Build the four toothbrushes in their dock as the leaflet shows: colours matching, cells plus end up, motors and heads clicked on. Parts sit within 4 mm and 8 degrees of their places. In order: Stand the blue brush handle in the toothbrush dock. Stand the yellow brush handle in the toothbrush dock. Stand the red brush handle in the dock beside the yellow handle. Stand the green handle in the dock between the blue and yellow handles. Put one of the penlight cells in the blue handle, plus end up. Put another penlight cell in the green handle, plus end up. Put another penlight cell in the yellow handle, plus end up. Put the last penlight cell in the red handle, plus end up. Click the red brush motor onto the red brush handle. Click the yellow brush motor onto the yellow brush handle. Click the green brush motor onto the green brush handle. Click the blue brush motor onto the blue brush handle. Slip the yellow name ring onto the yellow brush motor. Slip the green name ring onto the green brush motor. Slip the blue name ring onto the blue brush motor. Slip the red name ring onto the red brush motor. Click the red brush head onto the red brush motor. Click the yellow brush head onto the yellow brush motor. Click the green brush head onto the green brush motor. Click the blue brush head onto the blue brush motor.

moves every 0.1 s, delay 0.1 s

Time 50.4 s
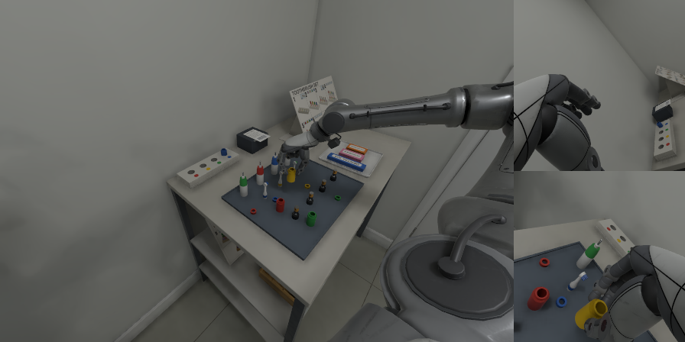C537 R521600390500600499405500531020t516532634i526567635m507569635r489545561e610525330 L382541305521575562471566430103t509510633i525388635m506387635r489387631e369603236 E468537

R450493522t501513496r500502499
R450493522501499501500t501513496
R450493522t501514496
R450494522501499500500t501514496
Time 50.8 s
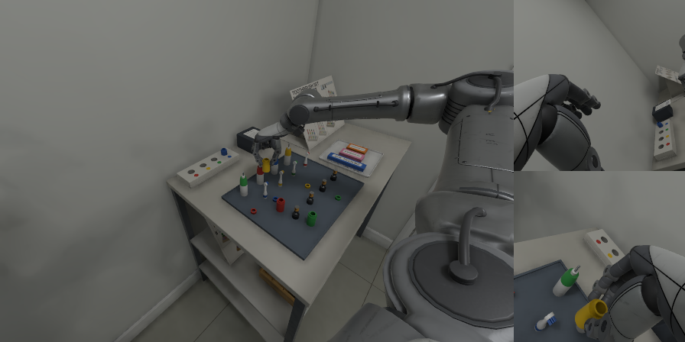C537 R502597399500600499405500530020t516532634i526567635m507568635r489547560e599528341 L382540305521575562471566430103t509510633i525388635m506387635r489387631e369603236 E468537

R450494522t501514496e454509529
R450495522t501513496e453507525
R450495522501499500500t501513496e449507523
R450496522t501513496
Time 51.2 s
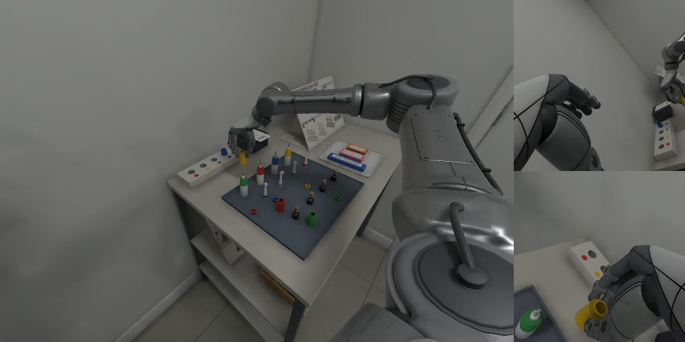C537 R478595410500600499404501528020t516532634i526567635m507568635r489547560e575533355 L382541305521575562471566430103t509510633i525388635m506387635r489387631e369603236 E468537

R451497523t501514497
R451498523502499501500t501514497
R451499522t501514497
R451500522502499500500t501514496
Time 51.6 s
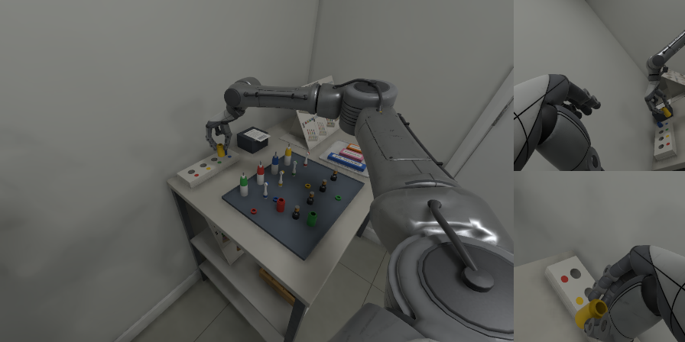C537 R460594419500600499404500527020t516532634i526567635m507568635r489547560e558536360 L382541305521575562471566430103t509510633i525388635m506387635r489387631e370603236 E468537

R454503521502499500500t501514496e433512502
R461507517t501514496e436510499
R475514511501499500500t501514496
R488521505t501514496
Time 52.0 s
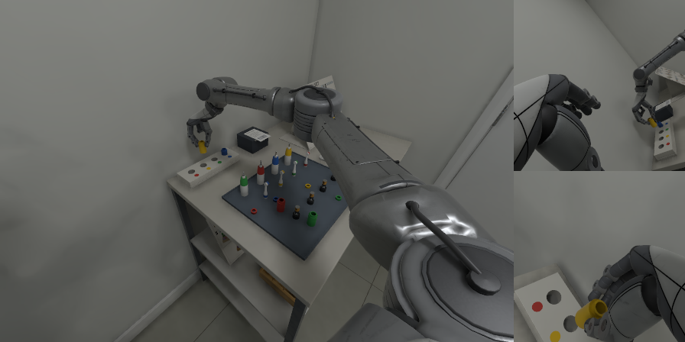C537 R442597427500600499403501526020t516532634i526567635m507569635r489547560e532540362 L382540305521575562471566430103t509510633i525388635m506387635r489387631e370602236 E468537

R497529502t501514496
R501531500502500501500t501514496
R502526499t501514496
R501516499t501514496i499494499
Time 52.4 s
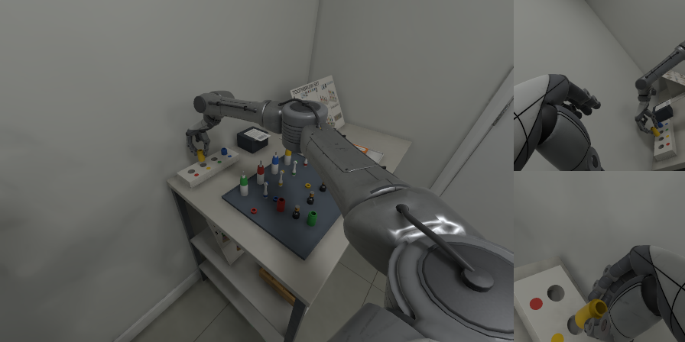C537 R440609428500600500403500525020t516532634i526567635m507569635r489547560e525548361 L382540305521575562471566430103t509510633i525388635m506387635r489387631e370602236 E468537

R501507499t501514496
Rt501514496
Rt501513496
Rt501514496
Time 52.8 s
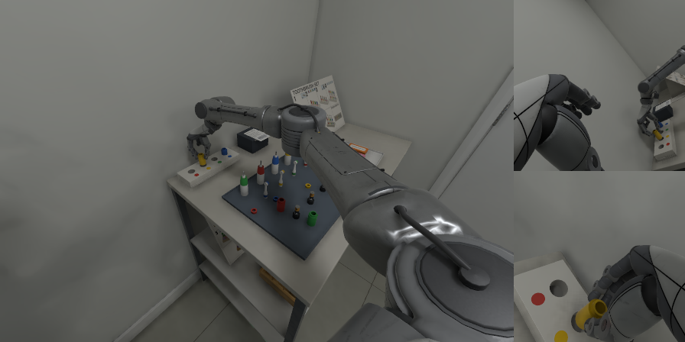C537 R440612428500600500403500525020t516532634i526567636m507569635r489547560e525550361 L382540305521575562471566430103t509510633i525388635m506387635r489387631e370602236 E468537

Rt501514496
Rt501514496
R501498497t501514496
R502498497t501514496
Rt501514496
Rt501514496
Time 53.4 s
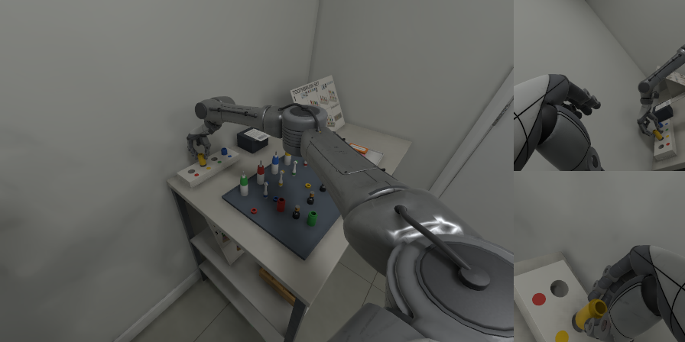C537 R440612428500600500403500525020t516532634i526567636m507569635r489547560e526550361 L382540305521575562471566430103t509510633i525388635m506387635r489387631e370602236 E468537

Rt501514496m499493498
Rt501514496
R501499498499500501500t501513496
R502500498499500502500t501513496i499494498
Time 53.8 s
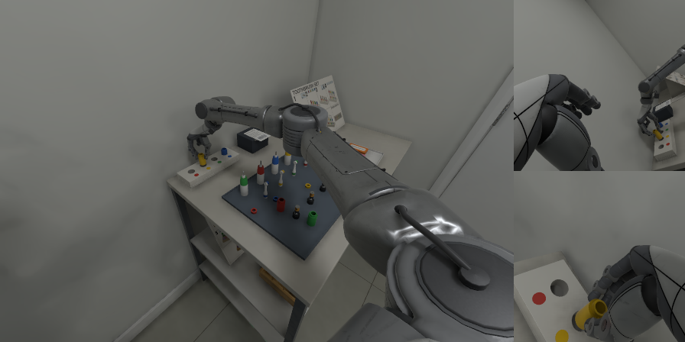C537 R440612428500600500403500525020t516532634i526567636m506569635r489547560e526550361 L382540305521575562471566430103t509510633i525388635m506387635r489387631e370602236 E468537

R502501499499500503500t501513496m500493497
R502501499499500503500t501513496
R502502499499500502500t501513496
R502503499t501513496
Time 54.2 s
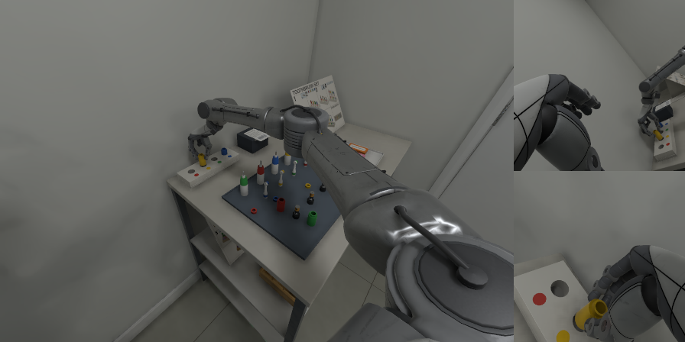C537 R440613428496600499403497525019t516532634i526567635m506568635r489547560e527552361 L382540305521575562471566430103t509510633i525388635m506387635r489387631e370602236 E468537

R501504498t501514496
R501504498t501514496
R501504498t501513496
R501504498t501513496
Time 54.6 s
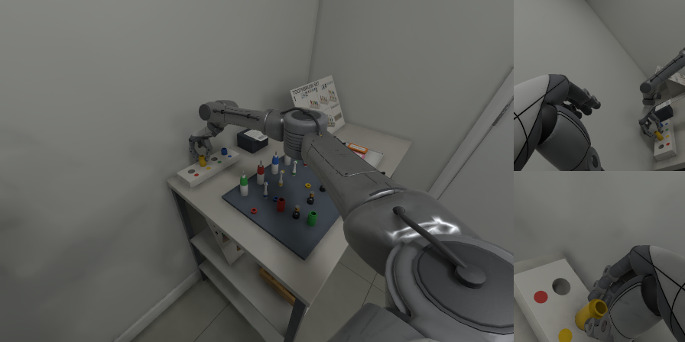C537 R440615428496600498403496525019t516532634i526567635m506568635r489547560e526553361 L382540305521575562471566430103t509510633i525388635m506387635r489387631e370602236 E468537

R501505498t501513496
R501505498t501513496
R501505498t500513496
R501504499t500513496
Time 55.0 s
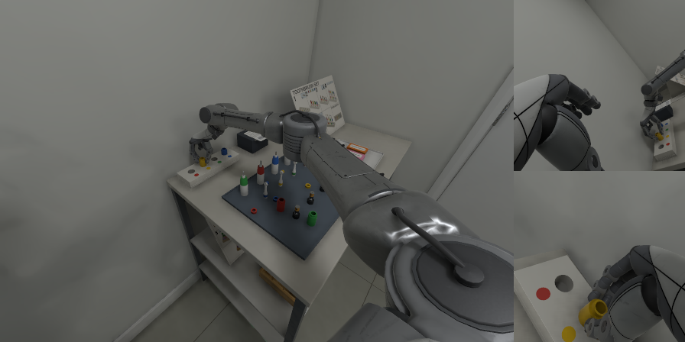C537 R440617428496600498403496525020t516532634i526567635m506568635r489547560e526555361 L382540305521575562471566430103t509510633i525388635m506387635r489387631e370602236 E468537

R501504499t500513496
Rt500513496
Rt500513496
R501499498t500514497
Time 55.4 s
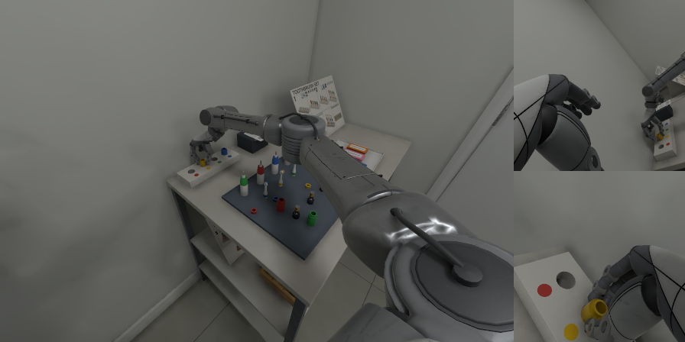C537 R440619428496600498403496525020t516532634i526567635m506568635r489547560e525556361 L382540305521575562471566430103t509510633i525388635m506387635r489387631e370602236 E468537

Rt500514497
Rt500510498i499496499m500495499
Rt500503499i500499500m500498500
R500498498t500500499i500501500m500501500
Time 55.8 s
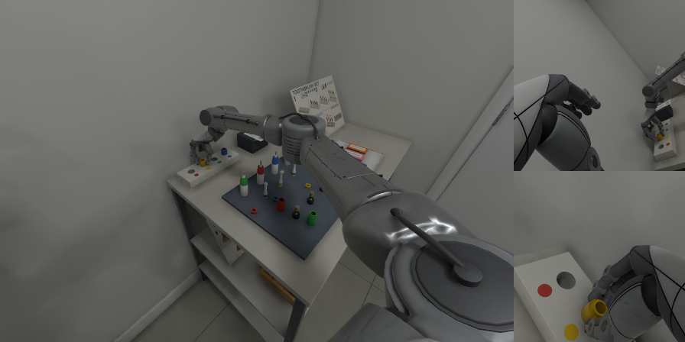C537 R440619428496600498403496525020t515532634i526567635m506569636r489547560e526556361 L382540305521575562471566430103t509510633i525388635m506387635r489387631e370602236 E468537

Rt500499500
R501496499i500501500e492497499
R502491499t500499500i500501500m500501500
R502485497t500498500i500503500m500503500
